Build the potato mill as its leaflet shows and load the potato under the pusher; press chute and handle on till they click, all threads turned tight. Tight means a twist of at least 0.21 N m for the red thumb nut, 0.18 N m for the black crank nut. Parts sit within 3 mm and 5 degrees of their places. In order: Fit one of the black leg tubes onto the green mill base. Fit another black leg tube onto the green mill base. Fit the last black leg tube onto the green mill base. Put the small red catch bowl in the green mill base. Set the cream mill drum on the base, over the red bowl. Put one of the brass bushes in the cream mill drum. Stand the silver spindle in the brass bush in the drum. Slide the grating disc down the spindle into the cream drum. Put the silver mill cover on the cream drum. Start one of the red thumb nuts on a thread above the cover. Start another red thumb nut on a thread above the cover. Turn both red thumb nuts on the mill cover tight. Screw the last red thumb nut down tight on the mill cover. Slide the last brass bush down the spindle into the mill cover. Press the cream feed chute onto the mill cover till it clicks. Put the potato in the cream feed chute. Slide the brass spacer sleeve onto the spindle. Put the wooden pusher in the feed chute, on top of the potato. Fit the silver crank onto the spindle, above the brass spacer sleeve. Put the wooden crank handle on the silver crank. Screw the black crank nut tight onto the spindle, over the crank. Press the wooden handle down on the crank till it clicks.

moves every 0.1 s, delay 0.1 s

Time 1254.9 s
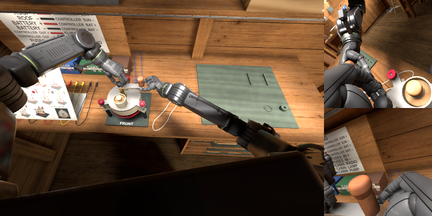C561 R476632349414550504504500600009t513524604i513554605m505538552r491536547l482535543e575613280 L450627349501600500405501531019t513476604i521445605m506444605r492466548l482467544e408564291

hold
L501497498500501500500t500487496i498506498r500499500l500499500
Lt500494498i499503499m500502499
L501498498500498500500t500501500i501500500m500499500r500501500l500501500
L501498498500479501500i501499500r500501500l500501500
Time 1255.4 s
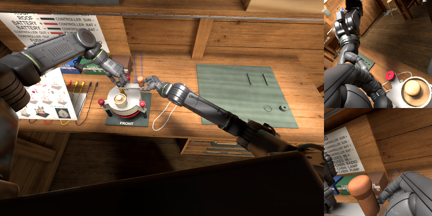C561 R476632349414550504504500600009t513524604i513554605m505538552r491536547l482535543e575613280 L450627349500600500405501532020t513477604i520444605m506444605r491465548l482466543e408564291

L500498498500457501500t500501500i500498500m500498500
L500499498501440501500i500498500m500498500e457485471
L499499497501434500500m500499500
L500498497501440499500e474469481
L502498498501448498500
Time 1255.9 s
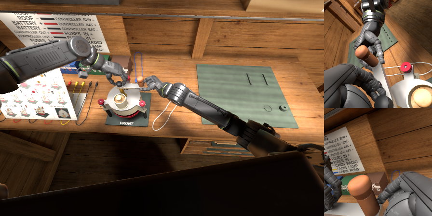C560 R476631349414550504504500600009t513524604i513554605m505538552r491536547l482535543e575613280 L450627350497600499403497475024t513479605i521442605m506442605r492466548l482467543e397559284

L502498498501455498500
L502499497501458498500t500501500r500500501l501500501e503469502
L502499497501460498500i499500500r500500503l501500503e500491500
L502498497501459499500e494516496
L501498499501456499500l500501502
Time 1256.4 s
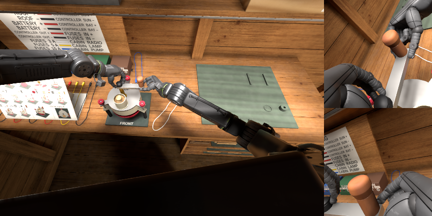C560 R476632349414550504504500600009t513524604i513554605m505538552r491536547l482535543e575613280 L450627349499600499440498420024t513479604i521442605m506442605r492466549l482467545e393547282

L500498501502446500500r500500502l500500501
L499498501502444500500t500496500i500504500r500500505l500500504
L500498501502457500500t500495500i500505500
L501498500502482500500i500505500
L500499499501517501500t500499500i499501500m500501500e495495496
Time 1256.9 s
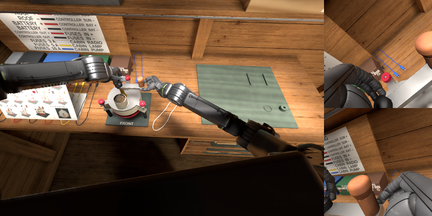C560 R476632349414550504504500600009t513524604i513554605m505538552r491536547l482535543e575613280 L450627349501600499508499400021t513477605i520444606m506442605r492466555l482467550e395557283

L500499498500543501500t501493498i499503499m500503499r500500499l500500499
L499499498500552500500t501488496i499505498m499506498r500500497l500500498
Re500499502 L499498499500551499500t501487496i499507498l501500498e499475499
L499498500500548499500i499508498m500507498l501500498
Re499498502 L500497502501545499500t500489497r500500498l501499498e505491505
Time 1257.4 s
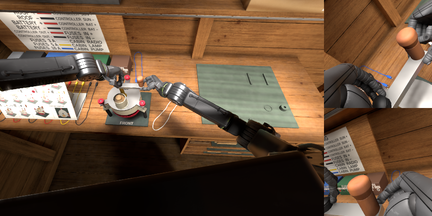C560 R476631349414550504504500600009t513524604i513554605m505538552r491536547l482535543e575613281 L451627349499600498460498409018t514475604i520444605m505443605r492466553l482467548e392551281

L500497502502543499500r500500498
L501497501502543499500r500500498l500500498
L500498499501550499500
L500497499500559498500t498488496m500505498r500500498l500500498e521534515
L501497499499566498500
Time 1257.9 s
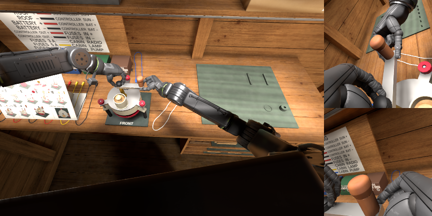C560 R476631349414550504504500600009t513524604i513554605m505538552r491536547l482535543e575613281 L450627350498600500409498459018t515475604i520445606m505444605r492466551l482467546e395558283

L503498499499568498500
L504497498500553498500t496488496r500499498l500499499
L503497497500531498500
hold
R499498497500500500500
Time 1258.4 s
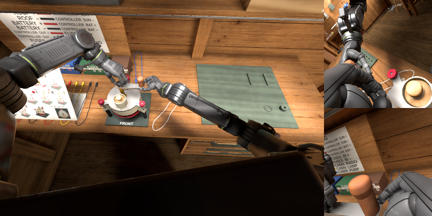C561 R476632349414550504504500600009t513524604i513554605m505538552r491536547l482535543e575613280 L450627349500600500404500529017t514475604i520446605m505444605r492465548l482466544e407564290

hold
hold
Lt498493498i500503499m500503499l500500499
Lt500499500i500501500m500501500l500500499
Lt500501500i500499500m500499500l500500501
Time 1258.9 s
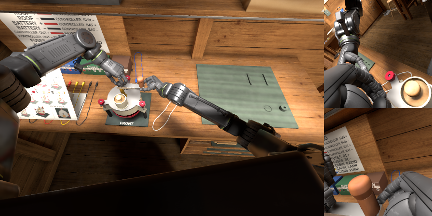C561 R476632349414550504504500600009t513524604i513554605m505538552r491536547l482535543e575613280 L450627349501600500405501532018t514476604i520447605m505444605r492465548l482466543e408565291

Lt500501500i500498500m500498500l500500501
Li500498500m500498500
hold
Lm500501500
L501500499
L501500499500493501500
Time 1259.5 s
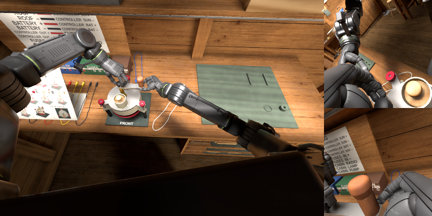C560 R476632349414550504504500600009t513524604i513554605m505538552r491536547l482535543e575613280 L450627349500600500405500532023t515479605i520445605m505443605r492465548l482466544e408564291

L501500499500475501500t499498499e481494489
L501500499500457501500
L500499498500445500500
L500499497501441499500t499498499e465480475
L500498497501441499500
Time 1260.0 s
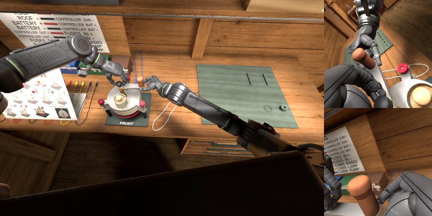C560 R476632349414550504504500600009t513524604i513554605m505538552r491536547l482535543e575613280 L450627350498600499401498485022t514479604i520444605m505443605r492465548l482466544e400562286

R501499499 L502498498501443498500
L502498498501449498500
L503498497501455498500i499500500e503469502
L503498496500457498500t501498501e499494499
L502498497501452499500t502498501
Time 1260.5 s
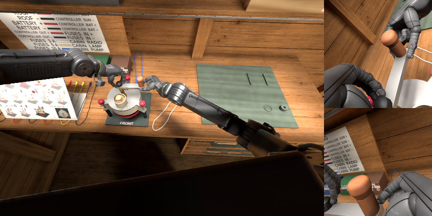C560 R476632349414550504504500600009t513524604i513554605m505538552r491536547l482535543e575613281 L450627349499600499438498421022t513478603i520443605m505443605r492465548l482466544e394547282

L500498500502445500500i500501499
L499498502503440500500t501500500i500501500
L500497502503438500500e521517518
L501498501502438501500e529506524
L501498500501444501500i500501500m500502499e535495527
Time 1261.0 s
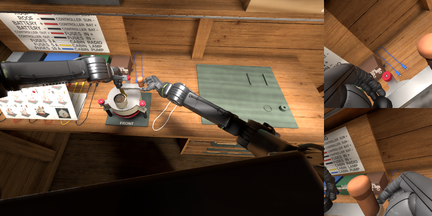C560 R476632349414550504504500600009t513524604i513554605m505538552r491536547l482535543e575613281 L451627349501600499522499402022t515478604i519444606m505443605r492465548l482466544e398554286

L501499499501462501500t500500499
L500498498m500501500
hold
Lt498502501i500504500m500499501r500501508l501502506
Li500506500
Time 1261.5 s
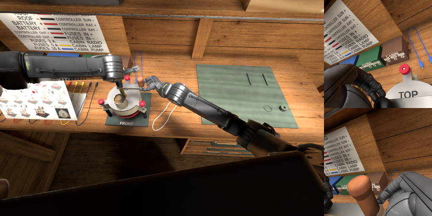C560 R476632349414550504504500600009t513524604i513554605m505538552r491536547l482535543e575613280 L451627349500600500552500415022t514479604i519444606m505443605r492465548l482466544e404553290

Lt498501501i500502500m500501500
Lt500489498i500505498m500506498r500500501l500500501
Lt501484495i499507497m499508497r500500497l500500498
Lt501487497i499506498m499506498l501500498
L500499499500504500500t501486495i499508497m500506497l501500498e501496501
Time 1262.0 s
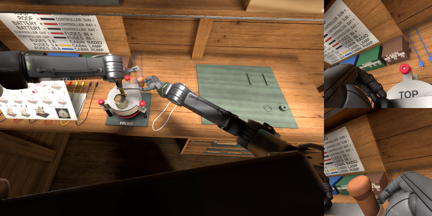C560 R476632349414550504504500600009t513524604i513554605m505538552r491536547l482535543e575613280 L451627349500600500552500415019t513477604i520447605m505445605r492466553l482468548e404553290

L500499499500518500500t501483495i499509497m500508497r500500498l501500498
L500499499500533500500t501482494r500500498
Rt505531486 L500498498500543500500t501480494i498511497m500510497r500500498l500500498
L499498498500542500500t500478492i497513495m500511496r500500498l500500498e481492485
L500498498500530500500t498476490i497515494m500512495r500500498
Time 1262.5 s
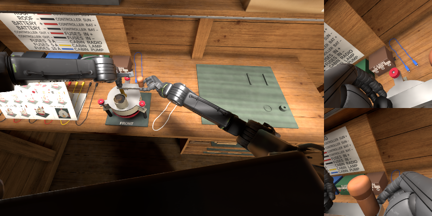C560 R476632349414550504504500600009t513524604i513554605m505538552r491536547l482535543e575613280 L451627350500600500519500402017t517476604i520447605m505446605r492467551l483467546e400551287

L501498498t496474489i498517493r500499498l500499498
hold
Lt494475490i498517494
Lt493475489r499499499l500499499
hold
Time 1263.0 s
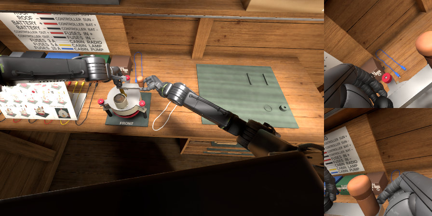C561 R476631349414550504504500600009t513524604i513554605m505538552r491536547l482535543e575613280 L450627349500600500500500400016t518476604i521447605m505447605r492466548l482466543e396549284

L501498498500508500500
L501498498500518500500
L501498498500520500500t493475490i496516494r500499499l500499500
hold
L500498498500507499500t492475489
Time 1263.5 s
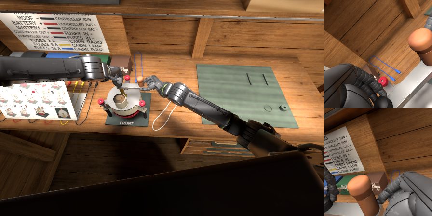C560 R476631349414550504504500600009t513524604i513554605m505538552r491536547l482535543e575613280 L450627350499600500484500401016t518476604i520447606m505447605r491465547l482465543e395548283

L501498498
Lt491475489
hold
L501498498500504500500t490475489i499517493
L501498497499513500500
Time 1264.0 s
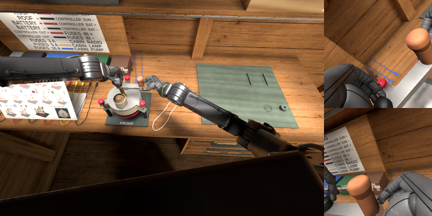C560 R476631349414550504504500600009t514524605i513554605m505538552r491536547l482535543e575613280 L450627350500600500481500402016t517476604i519446606m505446605r491464547l482465543e395548282

L501498498499520500500t489475489
L500498498500517500500i497513495m500514494
hold
hold
L500498498500502500500
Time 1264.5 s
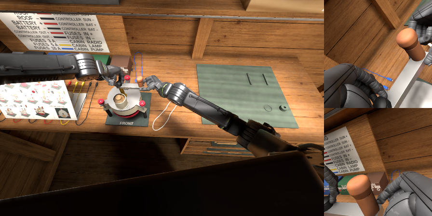C560 R476631349414550504504500600010t514523605i513553605m505538552r491536547l482535543e575613280 L451627350500600500463500407015t516475604i521449605m504445605r491464547l482465543e394546282

Lt489476489m501515493
hold
Lt493478491i497512496m500513494
Lt494490497i499505499m500506498
Rt501532486i505471485 Lt503501500i501497501m498501500
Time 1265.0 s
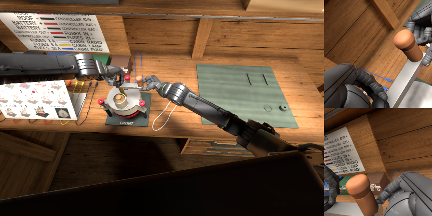C560 R476631349414550504504500600010t515523605i514553605m505538552r491536547l482535543e575613281 L451627349500600500462500407014t513474604i520451605m505444605r491464547l482465543e394546282

Lt503502500i501496500m499500500
Lt502502500i500496500m499500499
Lt500502500i500497500m500499499
Lt500503500i500496500m500497500
Lt500504500i500496500m500497500
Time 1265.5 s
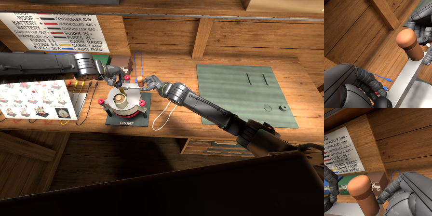C560 R476631349414550504504500600009t513524604i513554605m505538552r491536547l482535543e575613281 L451626349500600500462500407022t516478604i521445605m504442605r491464547l482465543e394546282

Lt500503500m500499500
Lt499501500i500498500r500501501l500501501
Lt498500500i499499500r500502503l500500502
Lt497500500i499499500m501500500r500501505l500502504
Lm501500500r500501504l500501502
Ll501501504
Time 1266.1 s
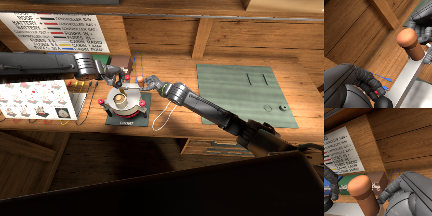C560 R476631349414550504504500600009t513524604i513554605m505538552r491536547l482535543e575613281 L450626350500600500462500407027t514481604i520441605m505440605r492466551l482466546e394546282

Lr500500502l501501503
Lr500500502l501501503
hold
Lr500500502l500500501
hold
L501500498
Lt499500500
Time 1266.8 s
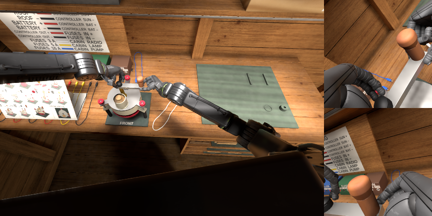C560 R476631349414550504504500600009t513524604i513554605m505538552r491536547l482535543e575613281 L451627349500600500462500407028t513481604i520441605m505440605r492466555l482467550e394546282

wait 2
L501491499
L501483499
L501478499
L501480498
L500486499
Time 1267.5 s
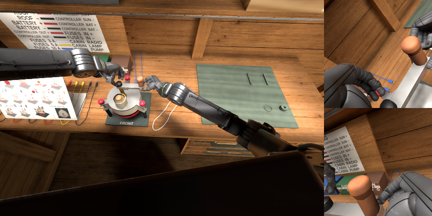C560 R476631349414550504504500600009t513524604i513554605m505538552r491536547l482535543e575613281 L451622349500600500462500407028t513481604i520441605m505440605r492466555l482467550e394544281

hold
L501497499
hold
L501499498
hold
L501495498t500506500i500493500m500494500
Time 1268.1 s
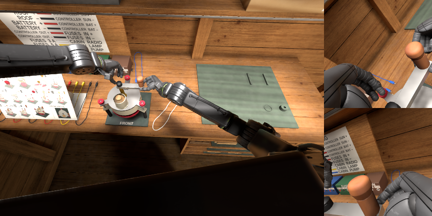C560 R476631349414550504504500600009t513524604i513554605m505538552r491536547l482535543e575613281 L451619349500600500462500407028t513481604i520441605m505440605r492466555l482467550e393542281

L502488499t500508500i500492500m500492500
L509478499
L519468498
L532466497
L544473497e524484517
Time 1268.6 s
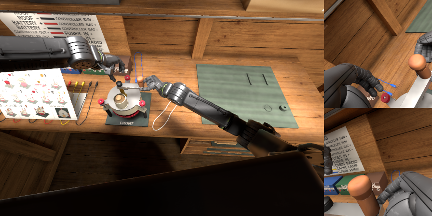C560 R476631349414550504504500600009t513524604i513554605m505538552r491536547l482535543e575613281 L454612349500600500462500407043t512488604i520433605m505432605r492466555l482467550e394539281

L550484497e530489522
L548495497
L540502497
L528507497500501500500
L517506498
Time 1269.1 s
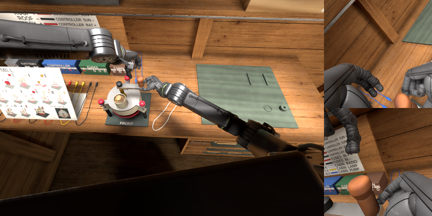C560 R476632349414550504504500600009t513524604i513554605m505538552r491536547l482535543e575613280 L473608349500600500462500407043t512489604i520433605m505432605r492466555l482467550e405535289

L508504498
hold
hold
hold
L501506498
L501512498
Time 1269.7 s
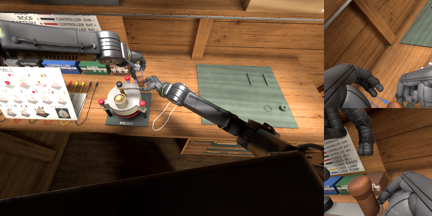C560 R476632349414550504504500600009t513524604i513554605m505538552r491536547l482535543e575613280 L475609348500600500461500408043t512489604i520433605m505432605r492466555l482467550e407536290

L500517498
L500518499
L500517499501500500500
L501515498
L501509498
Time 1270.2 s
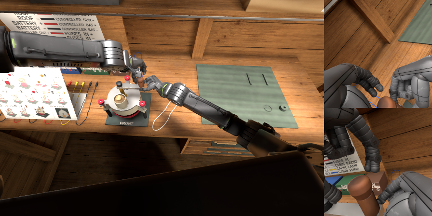C560 R476632349414550504504500600009t513524604i513554605m505538552r491536547l482535543e575613280 L475616348500600500462500408043t512489604i520433605m505432605r492466555l482467550e407541291

hold
hold
Lt500497500i500503500m500503500
Lt500495500i500505500m500505500
Lm500505500
Lt500496500i500505500m500505500
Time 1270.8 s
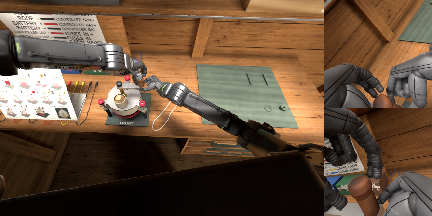C560 R476632349414550504504500600009t513524604i513554605m505538552r491536547l482535543e575613280 L475618348500600500462500408039t513487604i520435605m505435605r492466555l482467550e407543291

Lt500497500i500505500m500505500
Lt500497500i500505500m500505500
Lt500497500i500505500m500505500
Lt500497500i500505500m500505500
Lt500496500i500505500m500501500
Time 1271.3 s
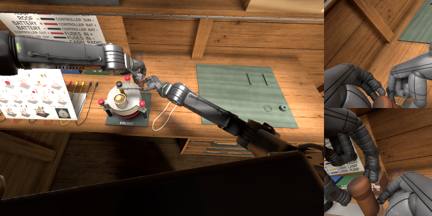C560 R476632349414550504504500600009t513524605i513554605m505538552r491536547l482535543e575613280 L475618348500600500462500408027t513482604i520443605m505442605r492466555l482467550e407543291

Lt500495500i499503500m500503499
Lt502482495i498508497m500509496r500500498l500500499
Lt503470488i497515494m499515493l501500498
Lt502476492i498512496m499512495r500500497
Lt502476492i498514496m500514495l501500498
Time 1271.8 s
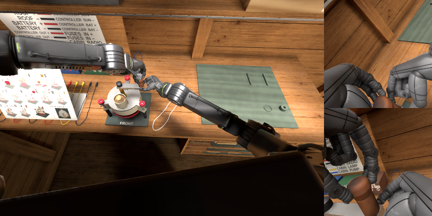C560 R476632349414550504504500600009t513524605i513554605m505538552r491536547l482535543e575613280 L475618348500600500462500408021t513478604i520445605m505444605r492466554l482467549e407543291

Lr500500498l500500498
Lr500500498l500500498
Lr500500498l500500498
hold
Lt502475491r500500498l500499498
R500498499 L500502498t502470488i498516494m499516493
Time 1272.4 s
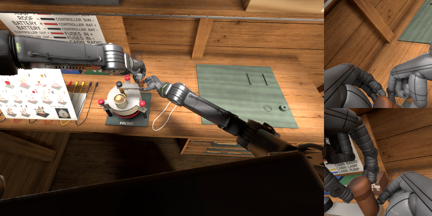C560 R476632349414550504504500600009t513524605i513554605m505538552r491536547l482535543e575613281 L475618348500600500462500408021t513478604i520445605m506445605r492467549l482467545e407542291

R500496499 L500505499t503467485i498518493m499518492r500499498e503501502
R500495499 L499508499t503466485l500499499
R500493499t506532485 L499511499
R500493499 L499512498r500499499l500499499
hold
R500496499 L497507498
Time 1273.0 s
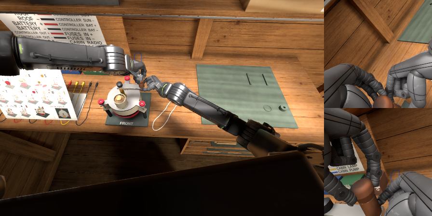C560 R476631349414551504504500600009t509524604i513554605m505538552r491536547l482535543e574613281 L476619349500600501461501408020t513478604i521446605m506445605r492465548l482465543e407543292

R500498499 L497501498
R500500499 L497499498
hold
hold
L499501499
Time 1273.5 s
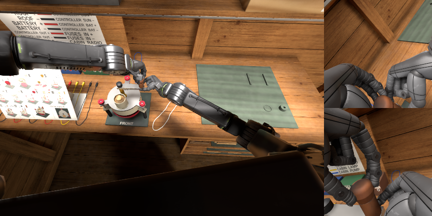C560 R476631349414550504504500600009t511524604i513554605m505538552r491536547l482535543e575613281 L476619348500600501462500408020t513478604i521446605m506445605r492465547l482465543e407543292

hold
Rt508532485i505471486
hold
R500500499 L499498498
R500500499 L499496498
hold
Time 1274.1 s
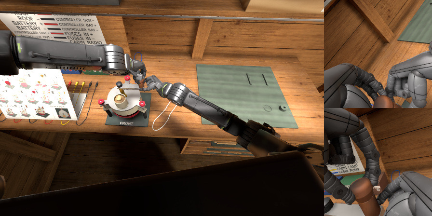C560 R476631349414550504504500600009t512524604i514554605m505538552r491536547l482535543e575613280 L475618348500600500462500408020t513478604i521446605m507445605r492465547l482465543e407542292

hold
R501501499
Lt505467484m498519490r499499499
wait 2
R500499499 L500500499
R500498499 L500501499t503474490i497514495m497515493
Lt501491498i499505499m499505499
L500501498t500501500i500499500m500499500
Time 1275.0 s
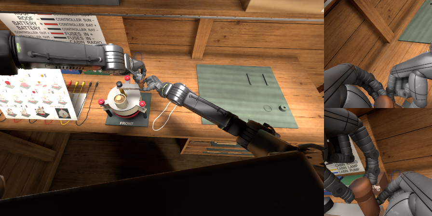C560 R476631349414550504504500600009t513524605i514554605m505538552r491536547l482535543e575613280 L475618349500600501461500408020t513478604i521446605m507444605r491464547l482465543e407542291

Lt500501500i500499500m501499500
Lt500501500i500498500m501498500
Lt500502500i500498500m501498500
Lt500505500i499495500m500495500r500501501l500500501
Lt500510500i499489500m499490499
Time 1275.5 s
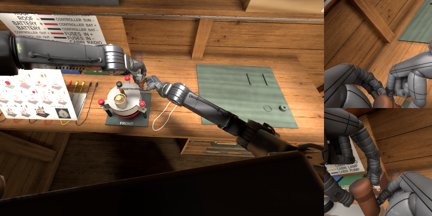C560 R476631349414550504504500600009t513524604i514554605m505538552r491536547l482535543e575613280 L475619348500600500462500408027t513481604i522442606m508440606r491464547l482465543e407543291

Lt500508500m498490499r500500504l500502504
Li499494500m498495500r500501504l500501503
Rt508532485 Lm499499500r500501506l501501505
Lm499501500
L500498499r500500504l501501502
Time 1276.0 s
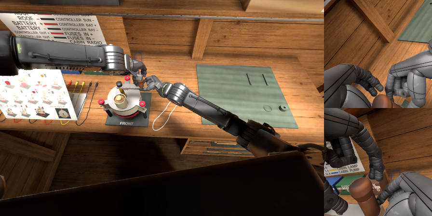C560 R476631349414550504504500600009t513524605i514554605m505538552r491536547l482535543e575613280 L475619348500600500462500408045t513489604i520432606m506432605r491466553l482467548e407543291

L500490499t499500500l500500501
L500481499l500500501
L501476498e500483497
L501476498
L500483498
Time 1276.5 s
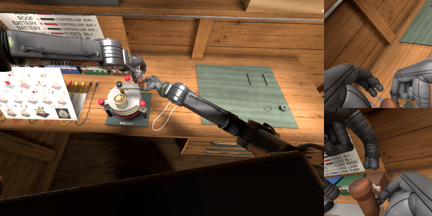C560 R476631349414550504504500600009t513524605i514554605m505538552r491536547l482535543e575613280 L475612348500600501461501408045t512490604i520432606m505432605r491466555l482467550e407538290

hold
L500497499
hold
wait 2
R501499499
R500499500499499500500
